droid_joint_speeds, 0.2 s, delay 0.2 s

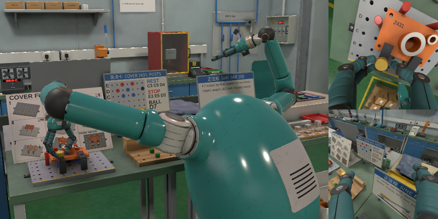R joints 31 89 70 113 96 -96 102, 405 -424 403, 88 21 -42, 28 -96 11, 126, tips 0 -75 146, 12 74 147, -12 74 147. L joints 129 82 -98 89 -73 87 -59, 553 348 91, 1 3 -100, 0 -100 -3, 33, tips 0 25 145, 12 -25 146, -12 -25 146. Torso joints 378. Base. Camera -642 956 547, 70 -67 -23, -70 -72 -1

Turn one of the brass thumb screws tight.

[0.00, 0.00, 0.01, 0.00, 0.00, 0.00, 0.00, 0.00, 0.000, 0.000, 0.000, 0.000, 0.000, 0.000, 0.000, 0.000, 0.000, 0.14, -0.04, -0.22, -0.09, 0.14, -0.03, 2.16, 0.74, 0.000, 0.000, 0.000, 0.000, 0.000, 0.000, 0.000, 0.000, 0.000, -0.001, 0.000, 0.000, 0.00]
